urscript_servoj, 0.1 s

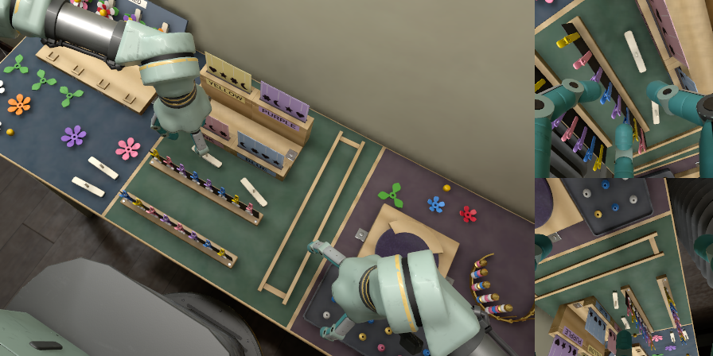R joints 78 60 -75 135 -125 106 93, 366 -220 200, 6 17 -98, -62 78 10, 135, tips 0 -76 146, 65 37 147, -65 38 146. L joints 101 33 -111 107 -112 87 48, 477 152 165, 2 1 -100, 100 2 2, 47, tips 0 32 147, 27 -16 147, -27 -15 147. Torso joints 409. Base. Camera 224 -139 897, 32 16 -93, 51 -86 3
servoj([1.3699, 1.0423, -1.3101, 2.3648, -2.1794, 1.8456, 1.6268]) # right
rq_move(13) # right
set_thumb([0.000, -0.076, 0.146]) # right
set_index([0.065, 0.037, 0.147]) # right
set_middle([-0.065, 0.038, 0.146]) # right
servoj([1.7606, 0.5813, -1.9382, 1.8749, -1.9632, 1.5238, 0.8348]) # left
rq_move(171) # left
set_thumb([0.000, 0.032, 0.147]) # left
set_index([0.027, -0.016, 0.147]) # left
set_middle([-0.027, -0.015, 0.147]) # left
set_torso([0.409])
set_base([0.000, 0.000, 0.0000])

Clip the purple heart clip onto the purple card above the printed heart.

servoj([1.3701, 1.0424, -1.3110, 2.3694, -2.1862, 1.8459, 1.6310]) # right
rq_move(12) # right
set_middle([-0.066, 0.038, 0.146]) # right
servoj([1.7286, 0.6124, -1.9319, 2.1370, -2.0608, 1.5228, 1.0759]) # left
rq_move(170) # left
set_thumb([0.000, 0.031, 0.147]) # left
set_index([0.028, -0.016, 0.147]) # left
set_middle([-0.028, -0.016, 0.147]) # left
set_base([0.000, 0.000, -0.0001])
